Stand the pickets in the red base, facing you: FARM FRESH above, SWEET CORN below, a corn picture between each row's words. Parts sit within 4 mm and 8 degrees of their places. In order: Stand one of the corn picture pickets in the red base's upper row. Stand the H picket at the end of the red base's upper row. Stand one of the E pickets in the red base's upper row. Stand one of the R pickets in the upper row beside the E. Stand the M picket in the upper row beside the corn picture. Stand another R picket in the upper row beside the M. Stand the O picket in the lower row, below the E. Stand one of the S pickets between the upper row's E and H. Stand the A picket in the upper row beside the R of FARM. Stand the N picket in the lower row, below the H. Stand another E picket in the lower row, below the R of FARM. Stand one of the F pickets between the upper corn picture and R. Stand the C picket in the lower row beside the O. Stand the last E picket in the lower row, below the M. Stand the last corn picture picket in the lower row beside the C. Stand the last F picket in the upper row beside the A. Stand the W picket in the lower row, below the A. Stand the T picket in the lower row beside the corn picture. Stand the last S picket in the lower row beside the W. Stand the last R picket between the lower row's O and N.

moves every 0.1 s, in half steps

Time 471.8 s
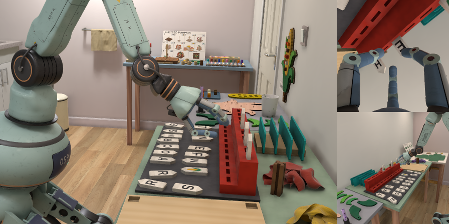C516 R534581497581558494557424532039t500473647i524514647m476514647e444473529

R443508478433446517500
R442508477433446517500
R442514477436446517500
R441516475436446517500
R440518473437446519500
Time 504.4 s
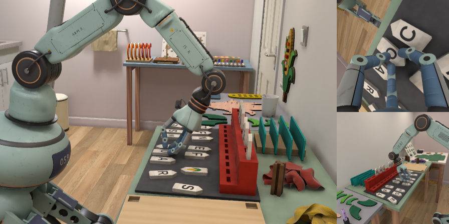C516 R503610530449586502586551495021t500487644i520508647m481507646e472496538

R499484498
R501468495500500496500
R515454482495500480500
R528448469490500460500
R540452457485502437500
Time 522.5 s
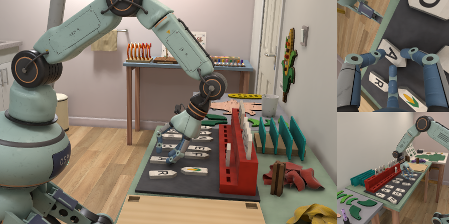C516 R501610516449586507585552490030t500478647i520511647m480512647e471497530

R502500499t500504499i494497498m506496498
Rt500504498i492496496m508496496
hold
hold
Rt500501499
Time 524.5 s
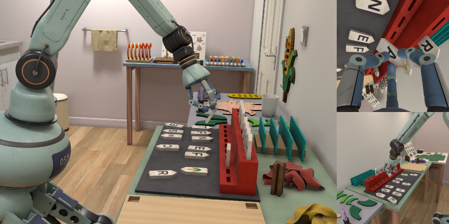C516 R537582557549583474584447490022t500485644i520508646m481508646e445471554

R550482549502492461500
R547484547503492463500
R546486542503490463500
R547490539505488462500
R543496533507488465500
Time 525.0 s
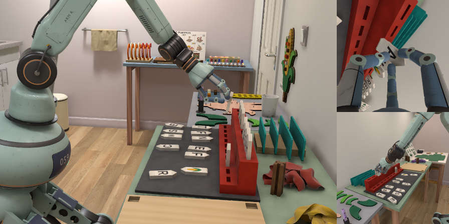C516 R551577570577562482562422494022t500485644i520508646m481508646e449474558

R539502523506488471500
R532506511504492479500
R524508504504494488500
R516506500
hold
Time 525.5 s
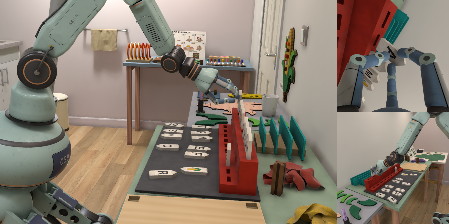C516 R559578574586549490549413494022t500485644i520508646m481508646e455479559

R502500499499500498500
hold
hold
hold
R500502500
R500506500503502501500
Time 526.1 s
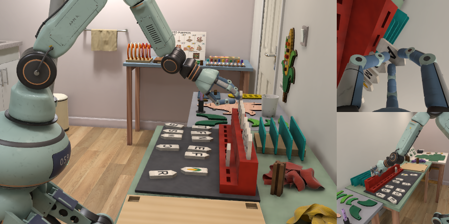C516 R559579574587549490548413494022t500485644i520508646m481508646e455479559

R502510499505504501500
R502512499
R500512500
R500512500
R500512500
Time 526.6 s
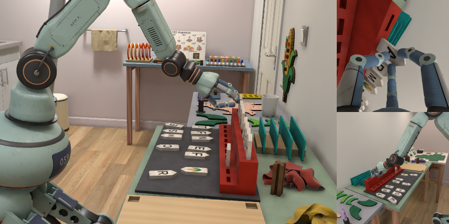C516 R559582573586549490549413492022t500485644i519508646m481508646e457481560

R500510500
R500510500
R500510500
hold
R500502500
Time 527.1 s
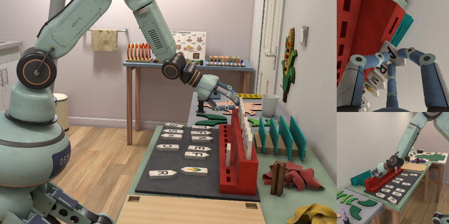C516 R559584573586549490549413492022t500485644i520508646m481508646e458482560

hold
hold
hold
R498500501t500499500i492499497
Rt500496501i495501498m505500498
R498498501t500491502i501504500m499504500
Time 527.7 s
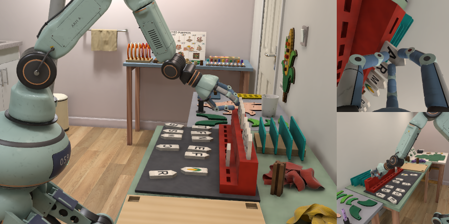C516 R559584574586549490549413492024t500482645i519508646m480508646e458482560

R496496500t500489502i504506500m496505500
R484490500498500501500i505506501m496505501
R473486502498502504500i504503501
R465482500496506512500
R462486499492508521500
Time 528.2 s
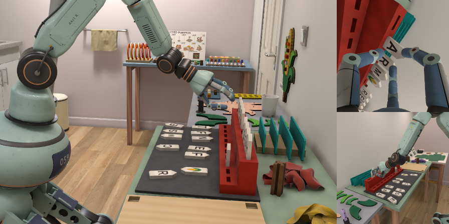C516 R553581573583554486554416493039t500473646i524514647m477514647e454478560

R463496497492508530500
R468504493492508537500
R475508494494508536500
R478512495496506535500
R479516492497504537500
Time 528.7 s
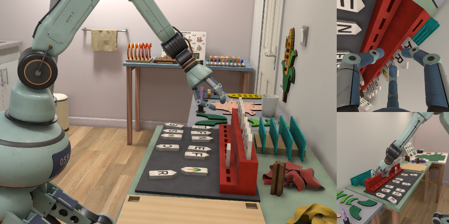C516 R544583572561576477577437493039t500473646i524514647m477514647e449474560

R479516489498504539500
R482520490499504545500
R484524489501502548500
R483530487506500557500
R485534486513498564500
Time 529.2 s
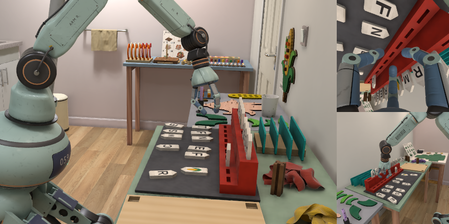C516 R538590568520596478597478491039t500473646i524514647m477514647e456479559

R486540485521494574500
R487544487526490575500
R489544490527490565500
R492542491523492549500
R494534494513496530500
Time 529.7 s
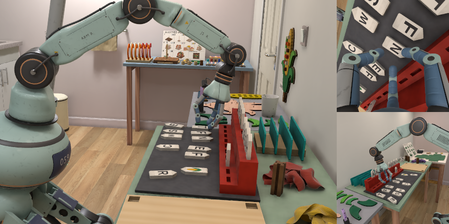C516 R534601566465594499594535500039t500473646i524514647m477514647e476502556

R498528497505500513500
R499514498500500504500
hold
R500500500
hold
R500504500
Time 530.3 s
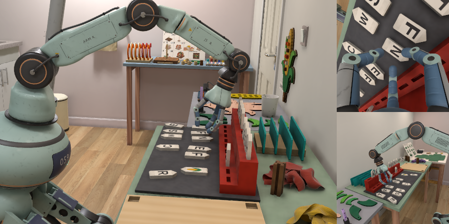C516 R534603566462593500593538501039t500473646i524514647m477514647e479508555

R500520500499500498500
R501536502
R501532502
R502520499502498499500
R502512499
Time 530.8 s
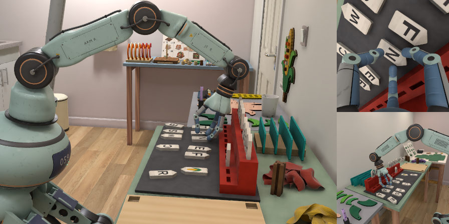C516 R534610566463593499593537502039t500473646i524514647m477514647e481511556

R500508500500500500500
hold
R500502500
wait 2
R502498499t500505501i494497500m506496500
Rt500511501i490494500m510494500
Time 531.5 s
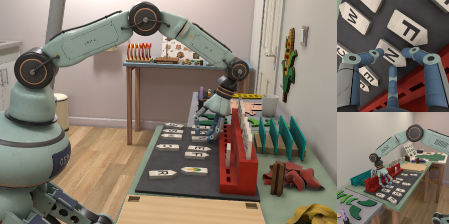C516 R534611566463593499593537501037t500474647i523513647m477513647e481511556

R503498501t500502500i496498499m504498499
Rt500506497i491495496m509495496
R500502500t500506497i489495495m511494495
hold
hold
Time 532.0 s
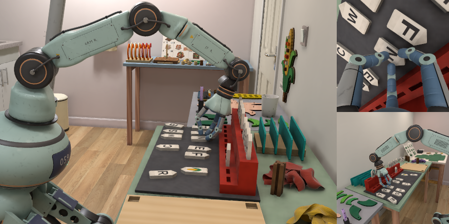C516 R534611566463593499593537501022t500485644i520508647m481507647e481512556

hold
R500496500
R500484496
R497472488502500496500m511499496
R492462456510500485500
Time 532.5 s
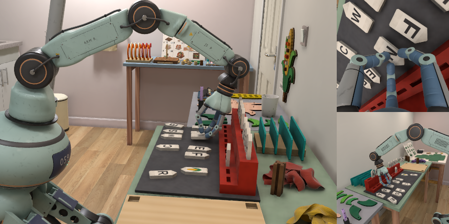C516 R534607565464593500593536502021t500486644i520508647m481506647e480509555

R490456422518500471500
R490458394527500451500
R489464376532500437500
R486472375525502436500
R486480383515504444500
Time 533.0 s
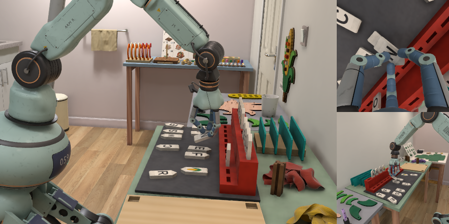C516 R533598541503598521600496504021t500486644i520508647m481506647e460483537

R490486394508506451500
R492488402503508454500
R493490406499508459500
R493494411496508463500
R497494413495510464500
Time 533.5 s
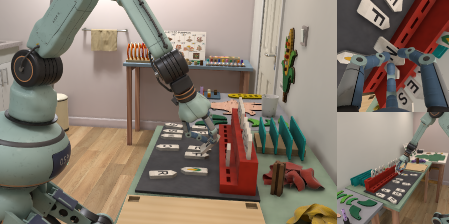C516 R531594510549584523587451496021t500486644i520507647m481506647e450477526

R499494417493512462500
R499496424492512460500
R501498425490514457500
R505500427487518452500
R508504428483522448500
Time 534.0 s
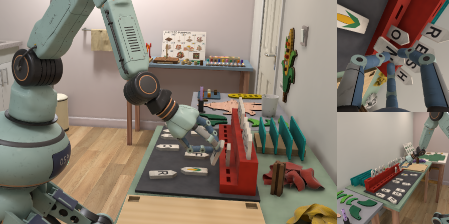C516 R532593491576563511564424491021t500486644i520507647m481506647e450481516

R510508436479524454500
R513510452480520463500
R516510472487514475500
R515512486495508487500
R510506497
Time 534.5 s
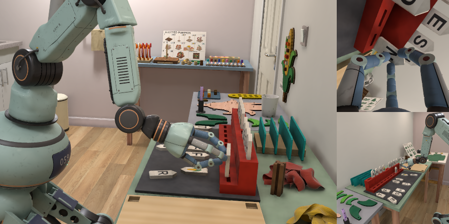C516 R536595476593534489534406496021t500486644i520507647m481506647e458492509

R504502500499500498500
hold
hold
hold
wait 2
R503502501498500501500
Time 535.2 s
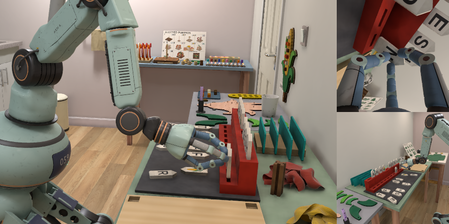C516 R537595476593534489534406496021t500486644i520507647m481506647e458493508

R503506501495500503500
R503510501493500504500
R502510499
R502510499
R500512500
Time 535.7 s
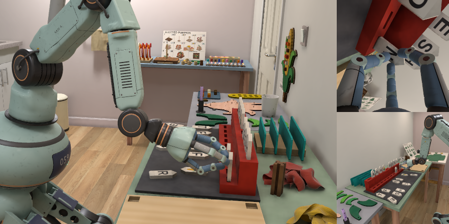C516 R537598476593535488535406499021t500486644i520507647m481506647e459494508

R500512500
R500512500
R500512500
R500508500
R500504500
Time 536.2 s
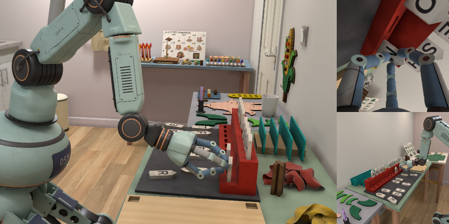C516 R537601476593535487535407499021t500486644i520507647m481506647e461496507

hold
hold
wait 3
R498500501t500499500i490498496m510498496
R497500499t500495501i495501498m504501498
R497498499t500489502i502505499m498505499
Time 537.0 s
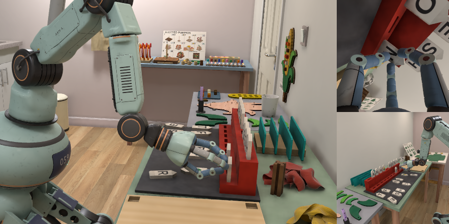C516 R537601476593535487535406499022t500484644i520507647m481506647e461496507

R494498501t500488502i504506500m495507500
R485494507500498500500i505506500m495507500
R476488514499496503500
R468482536498488508500t500499500i501501500m499502500
R463480562495476515500
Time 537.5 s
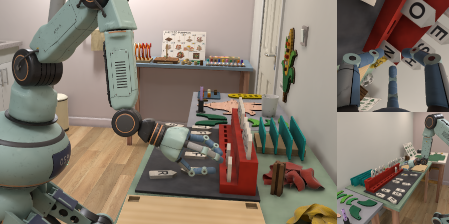C516 R532598480592538491538408501039t500472646i524514646m476514646e457492509

R464482584486458527500
R466486599473442537500
R469490605465434539500
R471492608462430541500
R474492611460430538500
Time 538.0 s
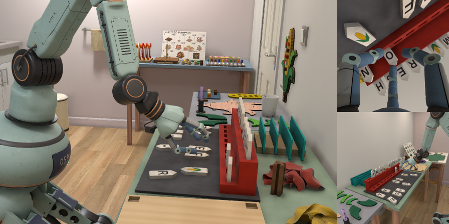C516 R523595504576563519552425540039t500472646i524514646m476514646e447477522

R477490614458430535500
R479492620457432530500
R479496620461436524500
R479498620462438518500
R481500616464440514500
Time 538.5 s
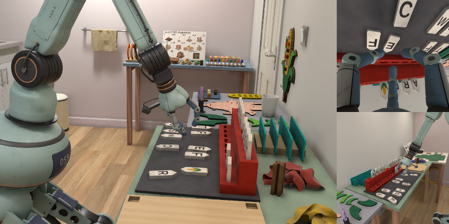C516 R515595537539588525526463589039t500472646i524514646m476514646e440469539

R483500612466442509500
R485502607468444505500
R483502604471446501500
R483504601471446501500
R481506597469444500500
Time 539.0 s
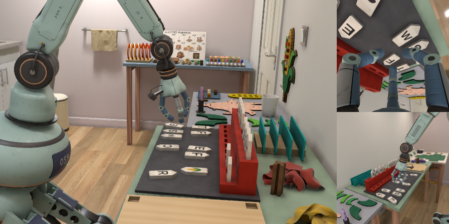C516 R509595569523597510471496596039t500472646i524514646m476514646e440468550

R481508593466444497500
R481510588463442492500
R483512585461442489500
R485514579457444484500
R488516573457446479500
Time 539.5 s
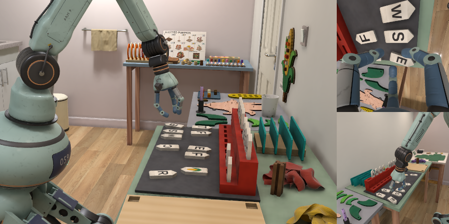C516 R505598592531594488428531563039t500472646i524514646m476514646e443471564

R489518563464456479500
R491520547475468482500
R497522525487482489500
R498520513494492494500
R500512504
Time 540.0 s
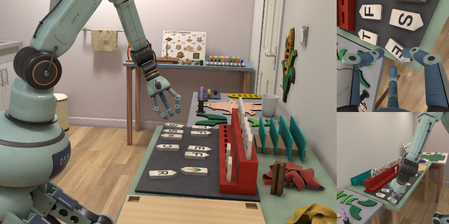C516 R503603603547586479421552534039t500472646i524514646m476514646e446476576

hold
R499500498
hold
R500502500
R501514497500502500500
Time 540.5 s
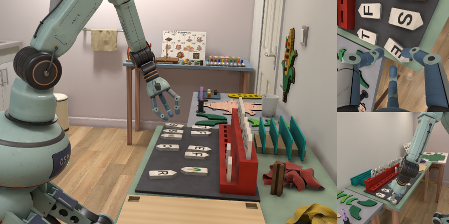C516 R503604603548586479421552534039t500472646i524514646m476514646e446477577

R502528496501502502500
R502528496
R501520497
R499512498
R500508500
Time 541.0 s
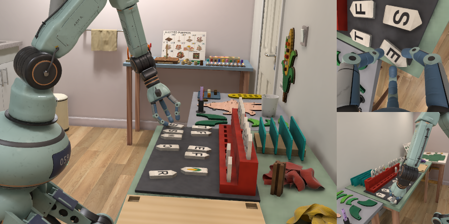C516 R503609602547586479421551534039t500472646i524514646m476514646e449480579

R500506500
R500502500
hold
hold
R498500501t500505500i496497500m504497500
Rt500512500i490494500m510494500
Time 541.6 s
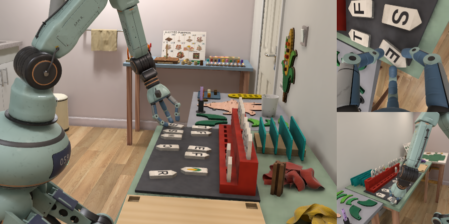C516 R503610602547586479421551535037t500473646i523513646m477513646e449480579

R498500501t500501500i498499500m502499500
Rt500505498i493497497m507496497
Rt500504498i492496496m509496496
Rt500506498
hold
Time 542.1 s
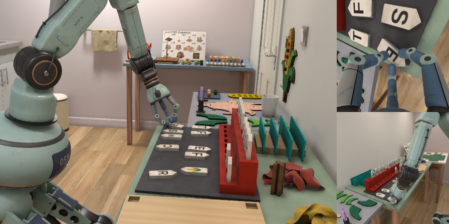C516 R503610602547586479421551535024t500483645i520508646m481508646e449480579

Ri491498497
hold
R500498500
R502486499500502500500
R505472497502504499500
R514462485514518501500
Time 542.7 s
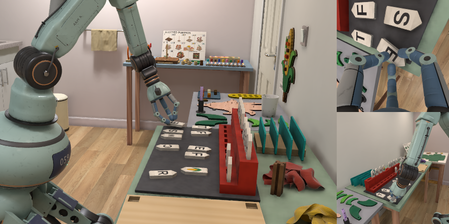C516 R503608602547586479422551535023t500484644i520508646m481508646e448479578

R526456470525538503500
R533460462538554505500
R535466461547564504500
R537470457552568501500
R539474453555566498500
